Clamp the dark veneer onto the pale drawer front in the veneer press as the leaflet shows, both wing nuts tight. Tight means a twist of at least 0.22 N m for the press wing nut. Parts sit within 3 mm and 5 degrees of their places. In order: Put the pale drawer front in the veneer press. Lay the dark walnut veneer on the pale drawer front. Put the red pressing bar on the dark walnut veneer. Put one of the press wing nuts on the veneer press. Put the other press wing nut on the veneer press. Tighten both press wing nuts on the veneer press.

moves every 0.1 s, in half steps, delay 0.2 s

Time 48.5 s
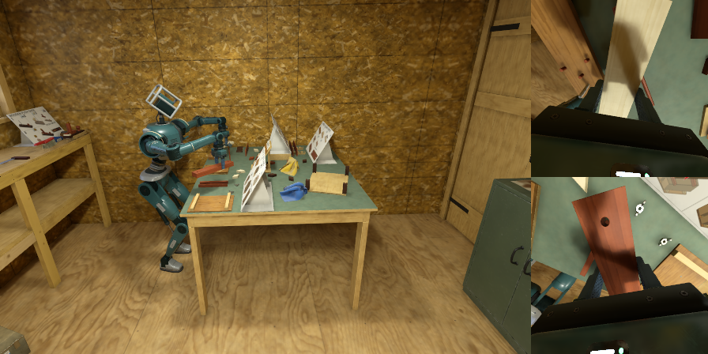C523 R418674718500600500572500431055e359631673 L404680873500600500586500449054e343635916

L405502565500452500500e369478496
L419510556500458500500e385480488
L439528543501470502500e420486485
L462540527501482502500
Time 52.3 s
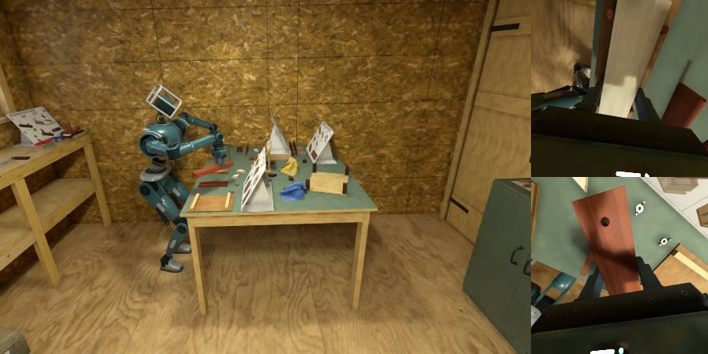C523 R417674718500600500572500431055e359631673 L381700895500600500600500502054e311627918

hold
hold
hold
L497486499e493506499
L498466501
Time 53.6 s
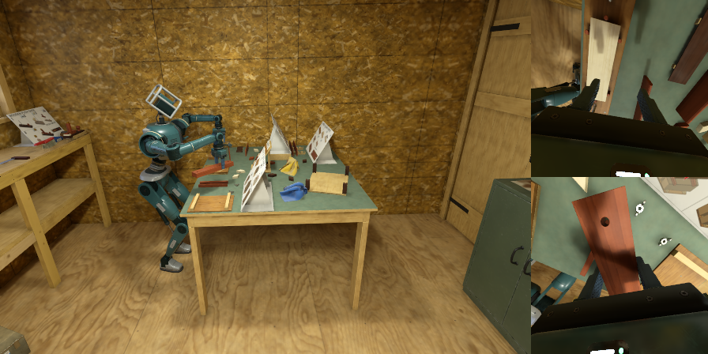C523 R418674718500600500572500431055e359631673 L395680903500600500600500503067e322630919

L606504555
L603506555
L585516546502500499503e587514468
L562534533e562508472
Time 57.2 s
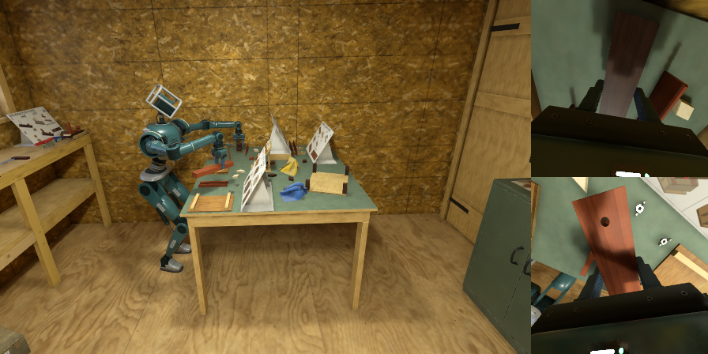C523 R418674718500600500572500431055e359631673 L434698923500600500600500502054e360643909

L441426477
L415456467
L400486460
L394498456
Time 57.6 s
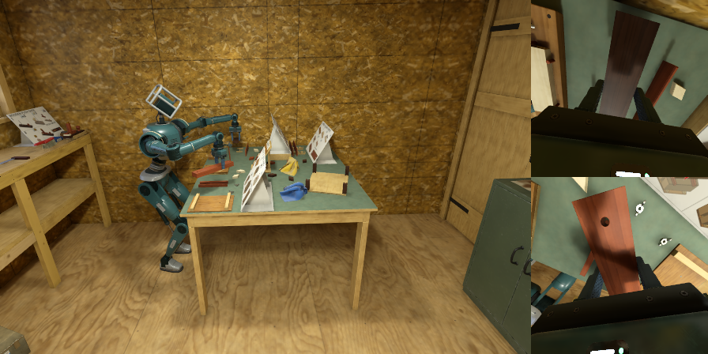C523 R418674718500600500572500431055e359631673 L425681919500600501600499502054e353638913

L393502454e399476519
L393502454
L396502457
L399508458
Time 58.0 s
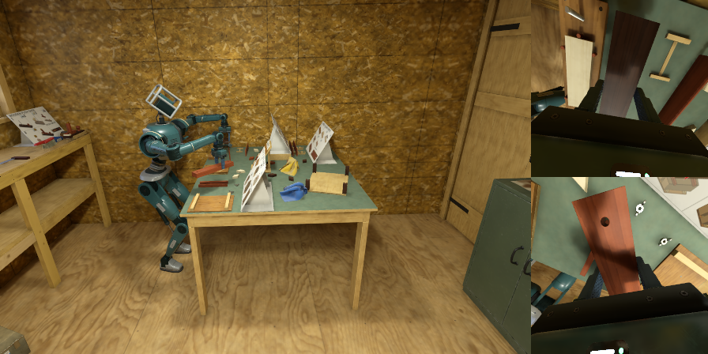C523 R417674718500600500572500431055e359631673 L402680910501600501600499502054e330632918

L410516461
L433530472
L459544481e462496493
L479546491e485500497
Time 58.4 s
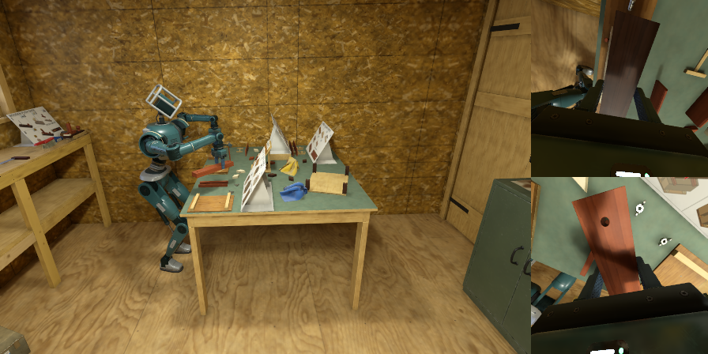C523 R417674718500600500572500431055e359631673 L383681902500600501600500502054e309627917

L492538497e497500499
L497522499
L500508500
hold
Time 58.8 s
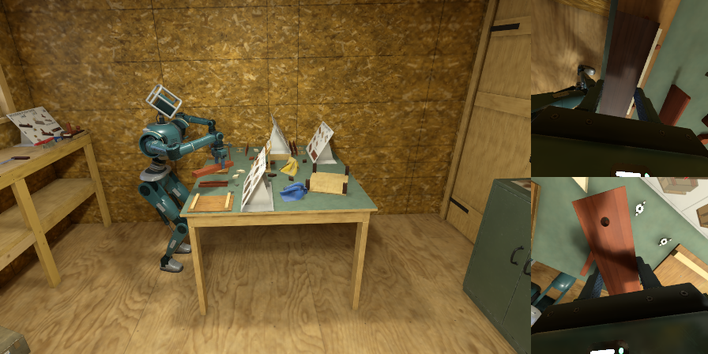C523 R418674718500600500572500431055e359631673 L377691899500600501600500502054e305626916

hold
L507506501499500503500
L513512502501500506500
L515514503501500506500
L513514502501500506500
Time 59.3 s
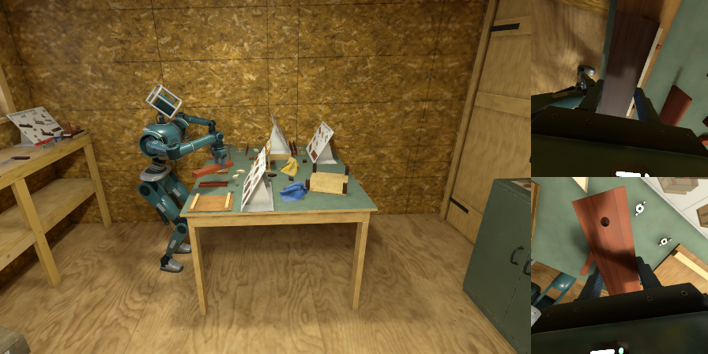C523 R417674718500600500572500431055e359631673 L378692899499600500600501502054e306627917

L507514501
L503512501
L502506499
L503502496
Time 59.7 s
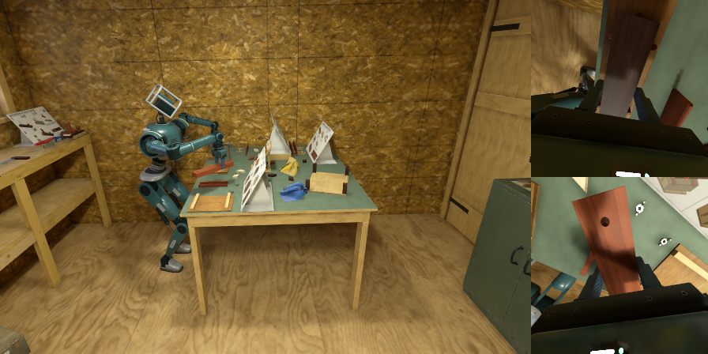C523 R418674718500600500572500431055e359631673 L380695900494600501600506502054e312627918

L504500495
L503500496
L503502496499500494500
L503504496497500490500
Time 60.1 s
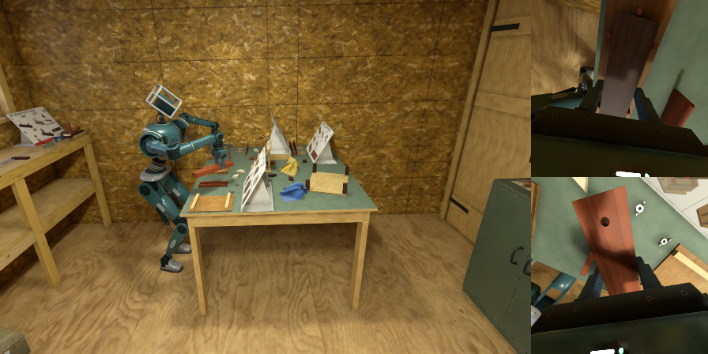C523 R418674718500600500572500431055e359631673 L381696899494600501600506502054e312628918

L502502499498500492500
L500502500
hold
hold
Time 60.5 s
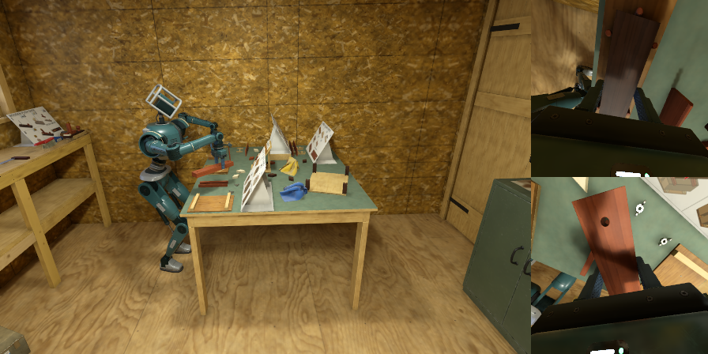C523 R417674718500600500572500431055e359631673 L381697899499600501600501502054e310627917

L500500500498500501513
hold
hold
hold
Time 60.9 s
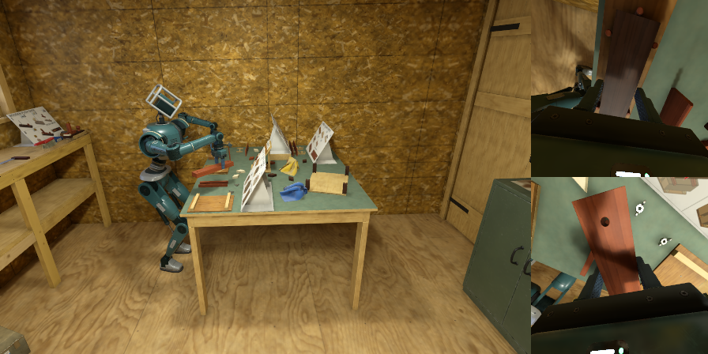C523 R418674718500600500572500431055e359631673 L381697899499600500600501502061e310627917

L501488502
L501466502
L504442491500502500500
L516422474500506500500
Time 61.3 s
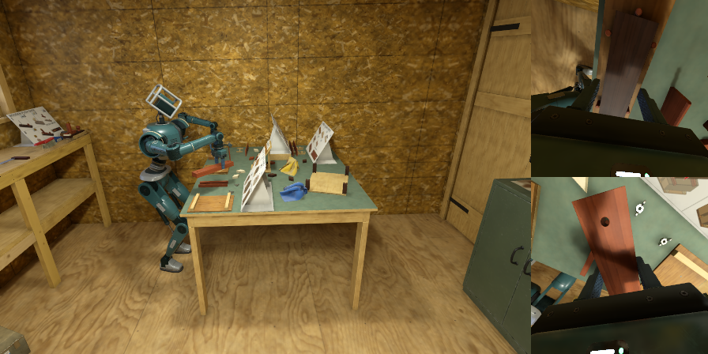C523 R418674718500600500572500431055e359631673 L381695900499600500600501502067e310627917

L531434448500512500496
L548466419500520500500
L557492402500524500496
L559500397500524500500
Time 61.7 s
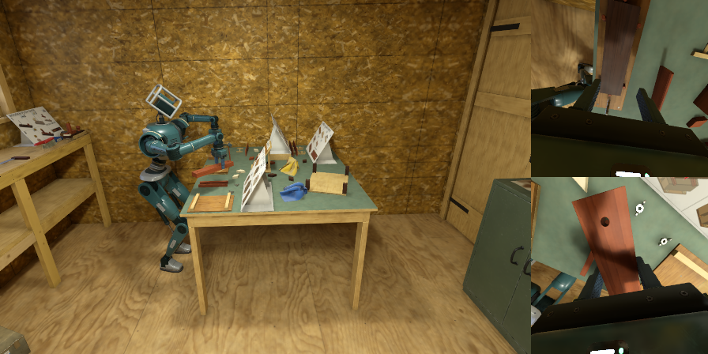C523 R417674718500600500572500431055e359631673 L386680891500600500600500496063e314628918

L560502394500524500497
L561502396500524500500
L561500396500524500497e624526458
L561500396499524498500e616520446
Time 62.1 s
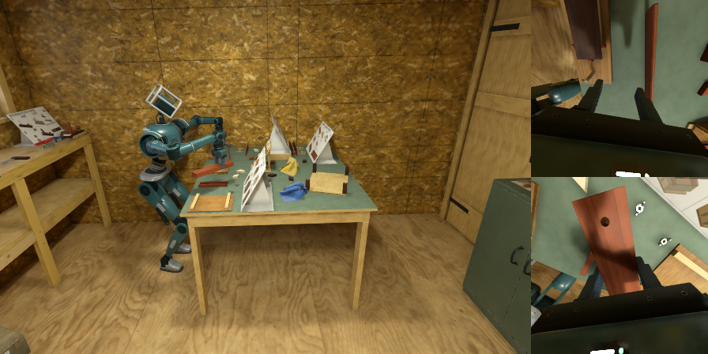C523 R418674718500600500572500431055e359631673 L400680868499600501597501477057e340634917

L559500397499524498497e609512436
L559500397497524499500e599512430
L561500396499524498497
L561500396499524498500
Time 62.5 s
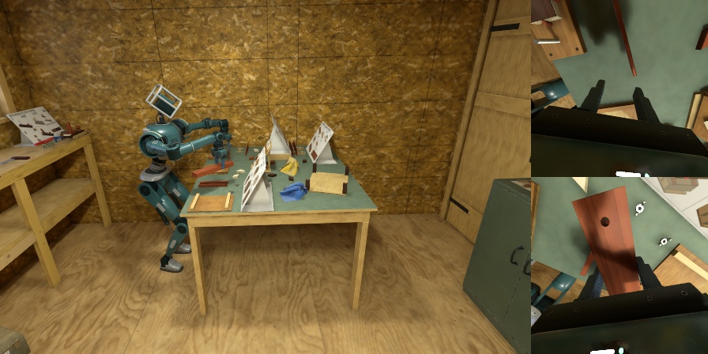C523 R418674718500600500572500431055e359631673 L413680844499600501591501459051e366639905

L561500396499524498497
L561500396499524498500
L561500396499524498497
L561500396497524499500
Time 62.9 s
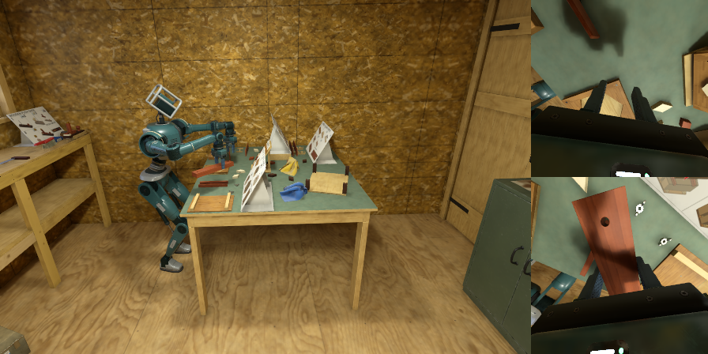C523 R418674718500600500572500431055e359631673 L427680821499600501582501443045e386641886

L560506399497524499497e539488394
L556514405499522498500
L545526427499516498500
L530544453499512498500
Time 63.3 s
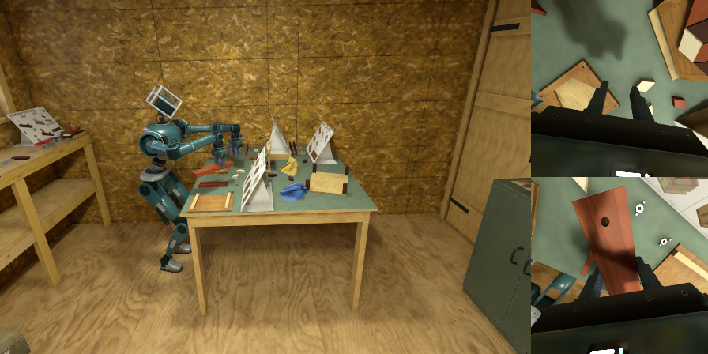C523 R418674718500600500572500431055e359631673 L438681800499600500572501431039e397640861

L517552477
L509552491499502498500
L504536498
L500516500
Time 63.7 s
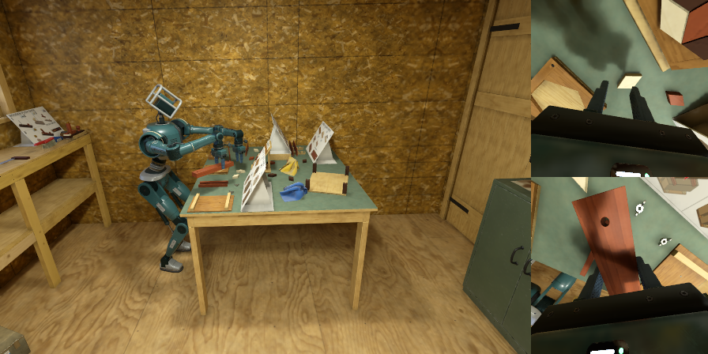C523 R418674718500600500572500431055e359631673 L445690788499600501565501424039e399642847

hold
hold
B500499499
B502496491
B506489475
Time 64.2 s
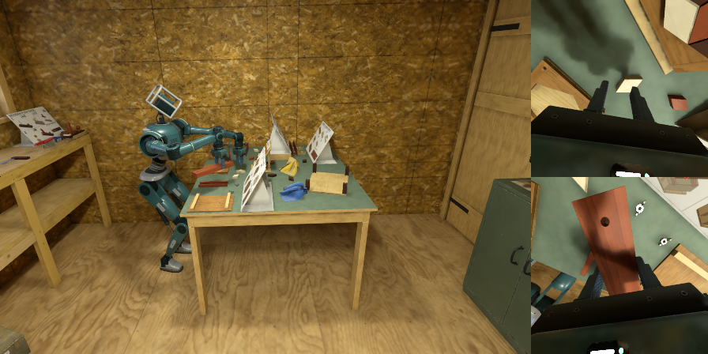C523 R418674718500600500572500431055e359631673 L446694788500600500565500424039e399645847

B510481458
B513475446
B514473439
B514472437
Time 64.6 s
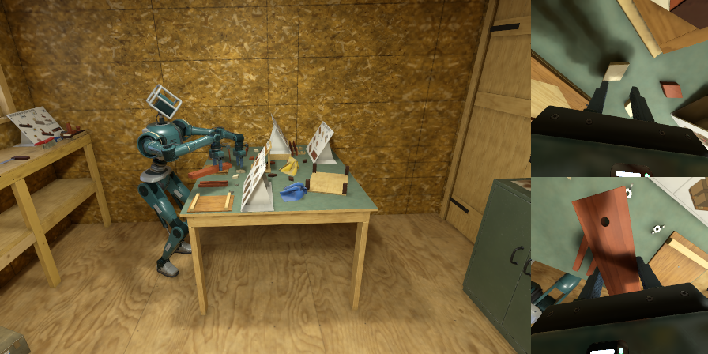C523 R414674705500600500567500426055e353631664 L447694773500600500559500420039e405645835

B513474441
B511478451
B508484465
B504492483
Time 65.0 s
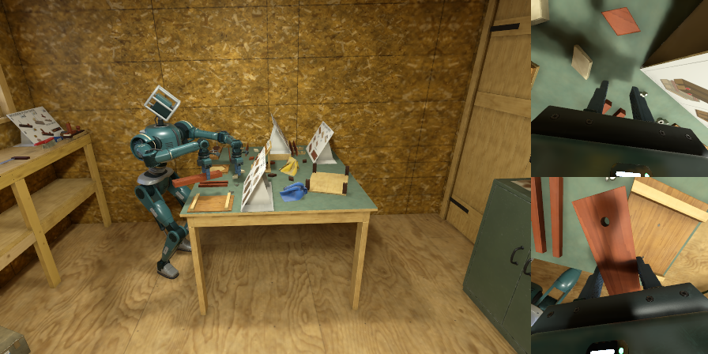C523 R400674672500600500552500414055e332631643 L445694732500600501543501410039e416645801

hold
hold
hold
hold
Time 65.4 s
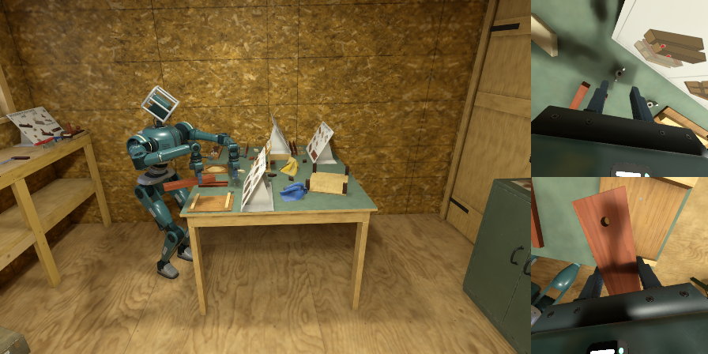C523 R394674661500600500546500411055e324631637 L443694718500600501537501407039e418645788

hold
hold
L500502500500500500496
L504518500
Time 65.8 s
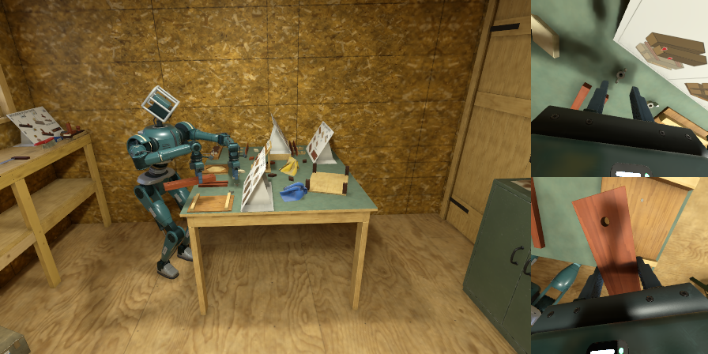C523 R394674661500600500546500411055e324631637 L443694718500600500537500407039e418645789

L507536501500498500500
L508544503
L505542502
L501540502
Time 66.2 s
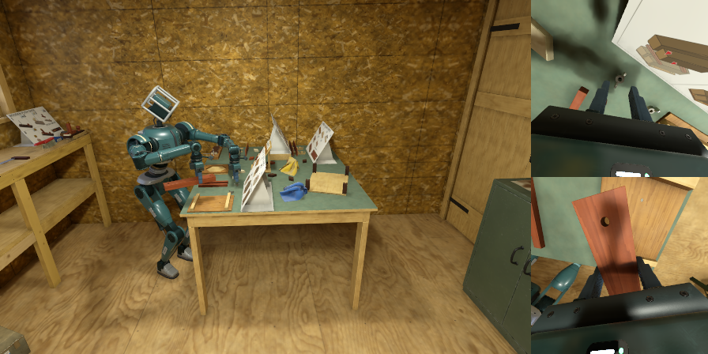C523 R394674661500600500546500411055e324631637 L444699719500600500538501408035e418647789

L500532500
L500518500
hold
L500500500
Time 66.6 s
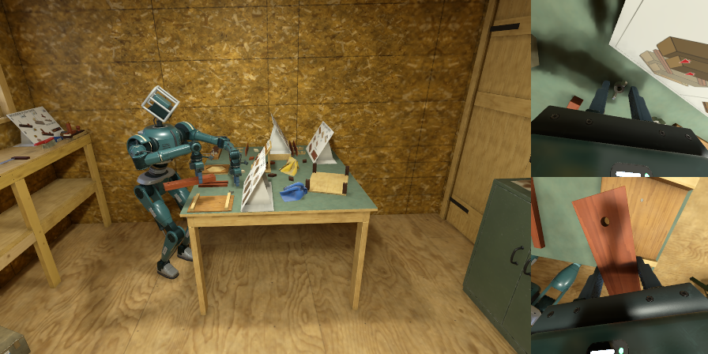C523 R394674661500600500546500411055e324631637 L445707719500600501538501408035e417651788

hold
hold
L500500500500500500465
hold
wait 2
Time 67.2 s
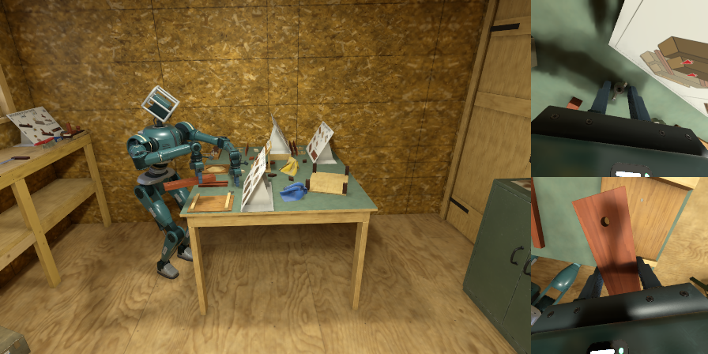C523 R394674661500600500546500411055e324631637 L445707719500600500538500408027e417651788

hold
hold
L500488500
L500470500
L501446502
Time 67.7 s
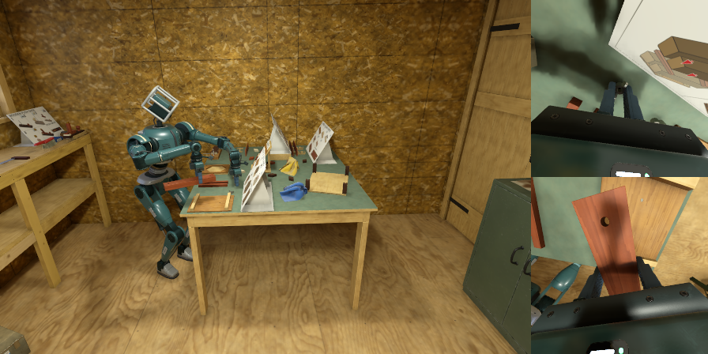C523 R394674661500600500546500411055e324631637 L445707719500600500538500408016e417651788

L501424502
L497410508500496500500e509454509
L488404520500492500500e511452521
L476420544500484500500e513466547
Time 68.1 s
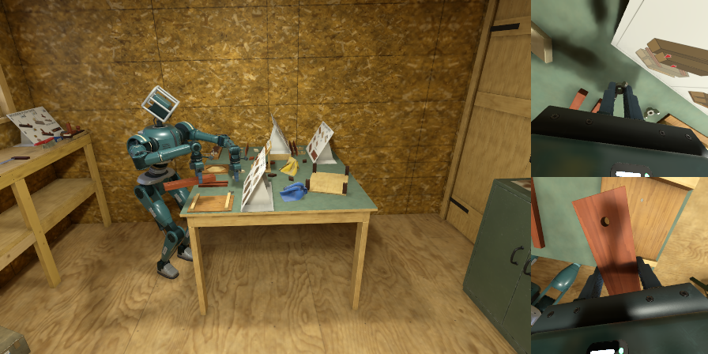C523 R394674661500600500546500411055e324631637 L445696719500600500538500408016e418646789

L463452571501474502500
L454480589501468502500
L451494596501464502500e503502605
L451500596501464502500e496490601
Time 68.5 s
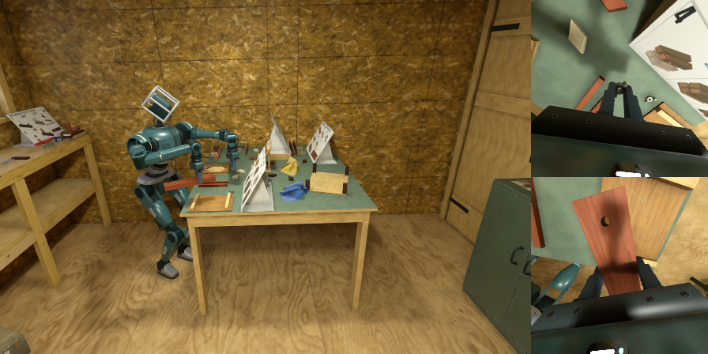C523 R394674661500600500546500411055e324631637 L440679728500600500549500413016e421639800

L449502597501464502500e488494599
L452504593501466502500e482502591
L454502585501468502500e478504584
L464502569501474502500e478500570
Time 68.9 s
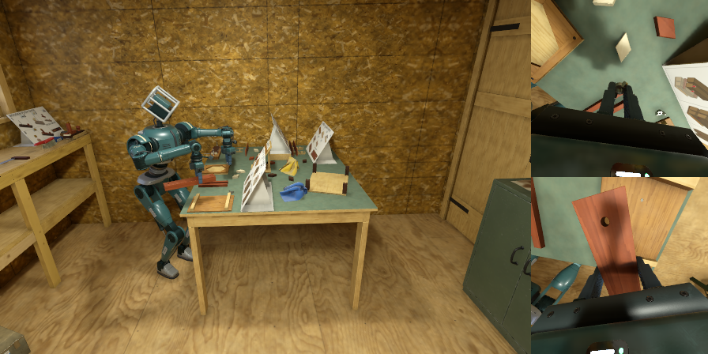C523 R394674661500600500546500411055e324631637 L429678749501600500571499429016e420639823

L476502549501482502500
L485500528501488502500
L492502511
hold
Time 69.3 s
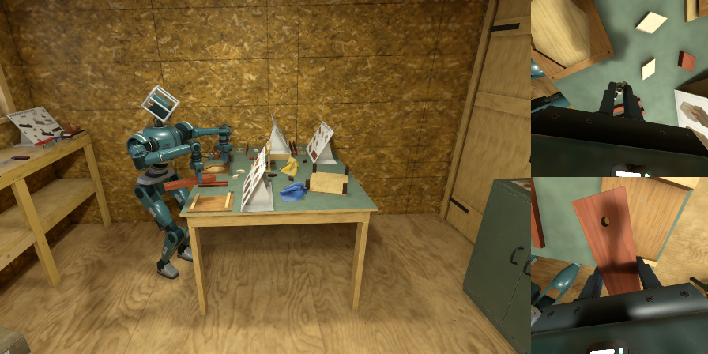C523 R394674661500600500546500411055e324631637 L421678764501600500583499445016e415639838

L500500500
hold
B500501503
B499502511
B498504523
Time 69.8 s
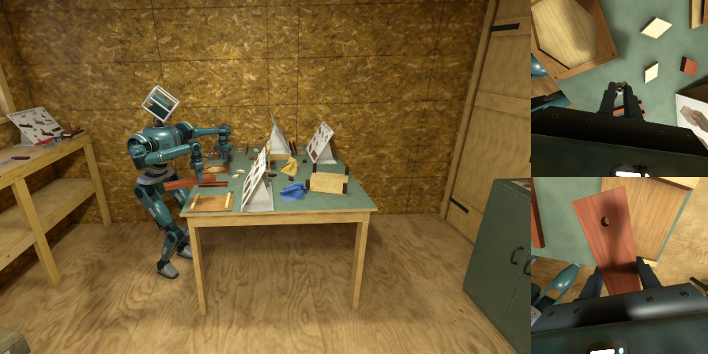C523 R394674661500600500546500411055e324631637 L420678766500600500585500447016e415639839

B498506535
B497508546
B496509555
B496510562
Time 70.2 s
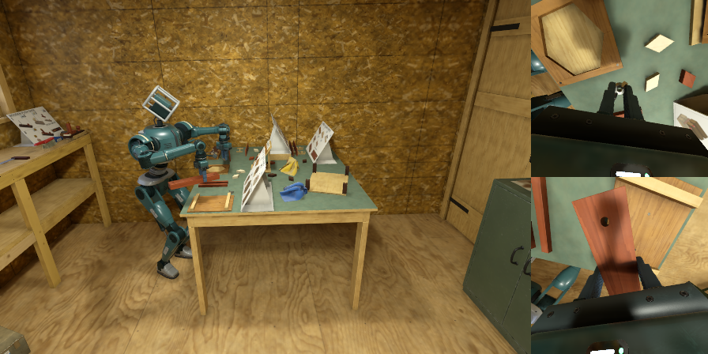C523 R401674669500600500552500414055e333631640 L420678775500600500588500452016e410639848

B495511568
B495512573
B495512575
B495512575
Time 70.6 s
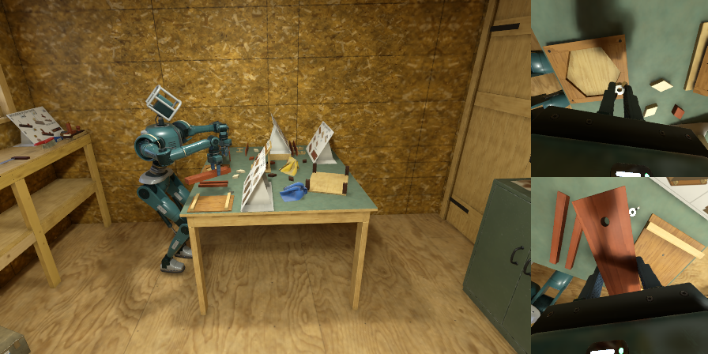C523 R417674693500600500567500426055e356631652 L416678801500600500595500470016e392639871

B495512572
B495512569
B495511562
B496509555
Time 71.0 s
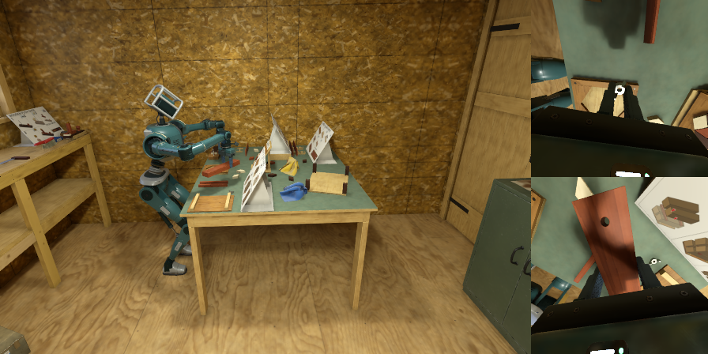C523 R431674727500600500582500443055e381631673 L404678831500600500600500493016e365639894

B497507545
B498506535
B499504524
B499502512
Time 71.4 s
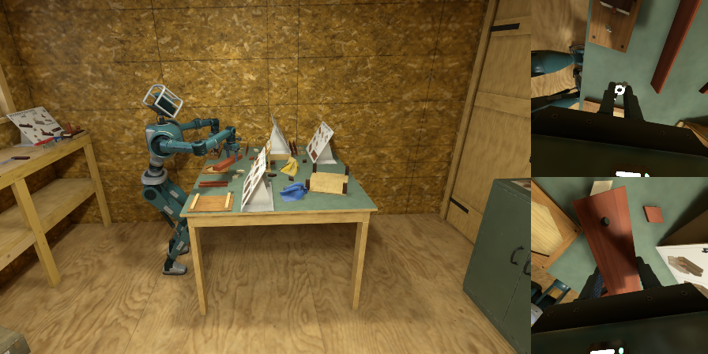C523 R435674754500600500591500458055e395631691 L391678852500600500600500510016e342639907

B500501506
B502502512
B503504524
B505506536
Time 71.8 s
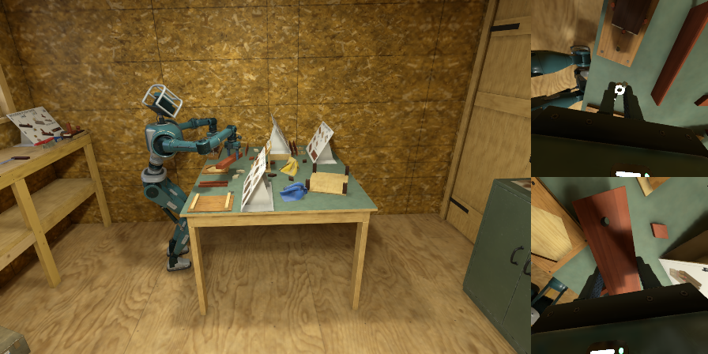C523 R436674761500600500593500463055e399631697 L387678857500600500599500515016e335639909

B506507547
B507509556
B508510563
B508511569
